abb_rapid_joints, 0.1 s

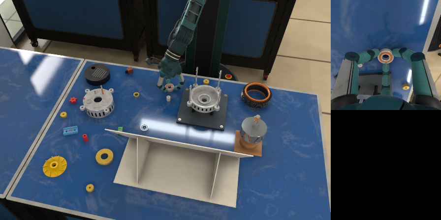R joints 19 35 34 -29 -36 -135, 562 -196 15, 0 0 -100, -71 71 0, 35, tips 0 -26 151, 22 13 151, -22 13 151. Torso joints 797. Base. Camera 1472 -161 981, -63 -4 -78, -5 100 -1
MoveAbsJ [18.8,34.8,34.5,-28.7,-35.7,-135.3], vmax, fine, tool0;
g_MoveTo 34.9;
Set_thumb [0.0,-26.3,151.3];
Set_index [22.3,12.8,151.3];
Set_middle [-21.9,12.6,151.3];
Set_torso [797.1];
Set_base [0.0,0.0,0.0];

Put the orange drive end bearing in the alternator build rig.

MoveAbsJ [18.8,34.8,34.6,-28.7,-35.8,-135.3], vmax, fine, tool0;
g_MoveTo 19.3;
Set_thumb [0.0,-14.3,147.3];
Set_index [8.2,4.9,145.3];
Set_middle [-7.9,4.6,145.3];
